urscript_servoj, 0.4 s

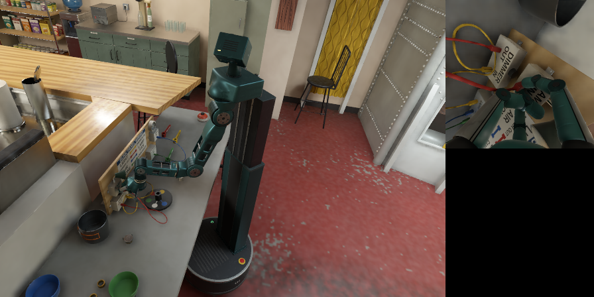R joints 21 14 91 -4 -98 24, 520 -229 148, 51 -55 -66, 46 -47 75, 20, tips 0 29 106, 11 6 147, -12 7 147. Torso joints 754. Base. Camera 734 875 1269, -49 -62 -61, -82 57 8
servoj([0.3681, 0.2515, 1.5875, -0.0728, -1.7063, 0.4244])
rq_move(220)
set_thumb([0.000, 0.029, 0.106])
set_index([0.011, 0.006, 0.147])
set_middle([-0.012, 0.007, 0.147])
set_torso([0.754])
set_base([0.000, 0.000, 0.0000])

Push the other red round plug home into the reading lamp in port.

servoj([0.3634, 0.2399, 1.6003, -0.0734, -1.7080, 0.4300])
rq_move(246)
set_index([-0.001, -0.001, 0.139])
set_middle([0.001, -0.001, 0.139])
set_base([0.000, 0.000, 0.0001])
